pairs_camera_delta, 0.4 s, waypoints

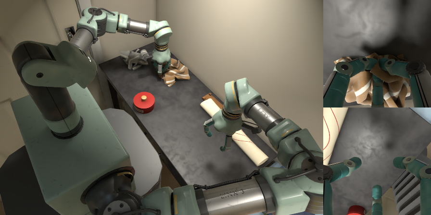R 207 107 841, -2 61 80, -83 44 -35, 60, tips 0 -38 147, 33 19 147, -33 19 147. L -4 -184 1217, -2 61 79, -81 -48 35, 1, tips 0 11 143, 6 -2 142, -8 -3 142. Base. Camera 1732, 2 -60 -80

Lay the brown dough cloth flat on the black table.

R: position x=+0 y=+0 z=+0 rotation rx=+0.1 ry=+0.0 rz=+0.0 grip=+1 thumb thumb_x=+0 thumb_y=+0 thumb_z=+0 index index_x=+0 index_y=+0 index_z=+0 middle middle_x=+0 middle_y=+0 middle_z=+0 | L: position x=+0 y=-24 z=-41 grip=+2 thumb thumb_x=+0 thumb_y=-14 thumb_z=-8 index index_x=-18 index_y=+9 index_z=-12 middle middle_x=+18 middle_y=+9 middle_z=-12
